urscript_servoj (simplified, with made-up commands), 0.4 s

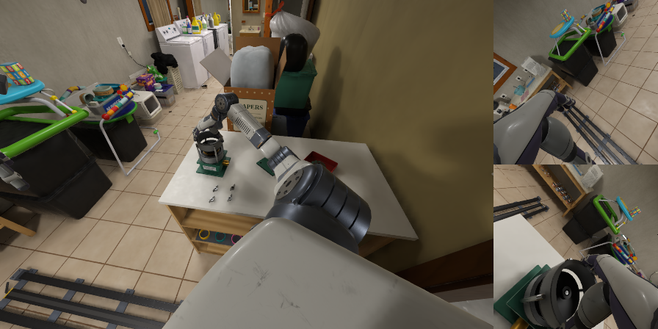R joints 26 48 6 82 59 -81 -39, 576 -516 180, 7 -14 -99, 89 46 0, 96, tips 16 -15 121, 21 113 120, 4 111 124, -13 106 122, -28 104 102. L joints 93 12 -67 83 55 -98 61, 625 -5 405, 0 0 -100, -100 0 0, 96, tips 15 12 123, 21 -106 124, 4 -106 125, -13 -107 122, -28 -104 102. Torso joints 787. Base. Head -58 46. Camera 92 -69 660, 37 -60 -72, -85 -52 0
right: servoj([0.4580, 0.8361, 0.1079, 1.4315, 1.0272, -1.4052, -0.6868])
right: rq_move(0)
right: set_thumb([0.016, -0.015, 0.121])
right: set_index([0.021, 0.113, 0.120])
right: set_middle([0.004, 0.111, 0.124])
right: set_ring([-0.013, 0.106, 0.122])
right: set_little([-0.028, 0.104, 0.102])
left: servoj([1.6235, 0.2179, -1.1770, 1.4427, 0.9610, -1.7070, 1.0652])
left: rq_move(0)
left: set_thumb([0.015, 0.012, 0.123])
left: set_index([0.021, -0.106, 0.124])
left: set_middle([0.004, -0.106, 0.125])
left: set_ring([-0.013, -0.107, 0.122])
left: set_little([-0.028, -0.104, 0.102])
set_torso([0.787])
set_base([0.000, 0.000, 0.0000])
set_head([-1.0200, 0.7975])

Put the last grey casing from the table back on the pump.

right: servoj([0.4306, 0.8216, 0.1093, 1.4165, 1.0210, -1.3692, -0.7066])
right: set_thumb([0.011, 0.001, 0.123])
right: set_index([0.020, 0.095, 0.125])
right: set_middle([0.004, 0.095, 0.126])
right: set_ring([-0.012, 0.098, 0.124])
right: set_little([-0.028, 0.105, 0.103])
left: servoj([1.6234, 0.2183, -1.1769, 1.4436, 0.9611, -1.7073, 1.0656])
set_base([0.000, 0.000, -0.0003])
